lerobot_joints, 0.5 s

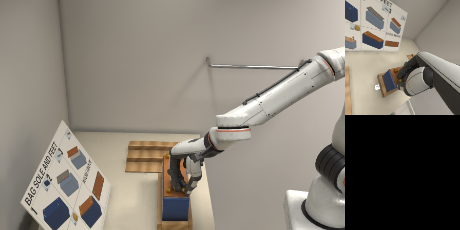R joints -25 -6 127 -61 58 75, 520 93 140, 1 0 -100, 79 -62 1, 7, tips 21 52 175, 34 81 178, 9 80 177, -14 57 92, -30 55 84. Torso joints 435. Base. Camera 431 1058 862, 12 -89 -45, -99 -16 4
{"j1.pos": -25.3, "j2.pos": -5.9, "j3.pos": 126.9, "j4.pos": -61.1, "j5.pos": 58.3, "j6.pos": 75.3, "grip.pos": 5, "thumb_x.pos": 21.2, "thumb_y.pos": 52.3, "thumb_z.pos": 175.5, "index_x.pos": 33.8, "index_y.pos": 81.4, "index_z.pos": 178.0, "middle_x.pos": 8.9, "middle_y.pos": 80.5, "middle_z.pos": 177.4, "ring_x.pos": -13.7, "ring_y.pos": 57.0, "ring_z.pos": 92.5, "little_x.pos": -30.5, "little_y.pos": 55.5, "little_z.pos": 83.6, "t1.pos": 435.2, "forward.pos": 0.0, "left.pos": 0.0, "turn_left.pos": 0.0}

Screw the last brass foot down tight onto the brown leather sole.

{"j1.pos": -26.2, "j2.pos": 15.7, "j3.pos": 101.3, "j4.pos": -62.3, "j5.pos": 105.6, "j6.pos": 101.8, "grip.pos": 0, "thumb_x.pos": 24.2, "thumb_y.pos": 75.3, "thumb_z.pos": 166.5, "index_x.pos": 30.8, "index_y.pos": 69.4, "index_z.pos": 173.4, "middle_x.pos": 7.9, "middle_y.pos": 68.5, "middle_z.pos": 171.4, "ring_x.pos": -13.7, "ring_y.pos": 58.0, "ring_z.pos": 84.6, "little_x.pos": -29.1, "little_y.pos": 57.1, "little_z.pos": 77.7, "t1.pos": 435.1, "forward.pos": -0.3, "left.pos": 0.0, "turn_left.pos": 0.0}
